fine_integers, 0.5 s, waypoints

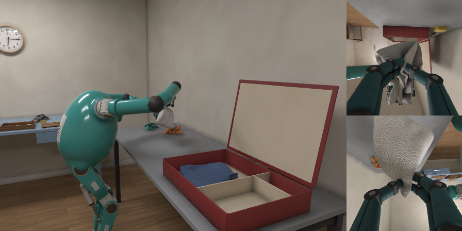R 488 -117 333, 1 76 -65, -100 2 0, 6, tips 0 -8 142, 12 17 147, -12 12 146. L 496 -71 234, -1 -98 -19, 100 -1 1, 0, tips 0 6 142, 12 -7 144, -12 -8 145. Base. Camera -251 -1803 608, 42 89 -18, 90 -43 0
48778,-11660,33347,-16881,17191,7848,574,0,-825,14233,1151,1690,14672,-1151,1227,14648,49550,-7126,23374,13605,13286,-11108,0,0,631,14220,1152,-738,14436,-1151,-809,14457,0,0,0

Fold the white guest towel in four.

48701,-12628,32777,-16838,17129,7917,3629,0,-2613,14503,1152,2468,14660,-1152,2403,14623,49410,-4006,25201,13959,13693,-10856,0,0,-1251,13116,1152,723,13775,-1151,753,13723,0,11,0
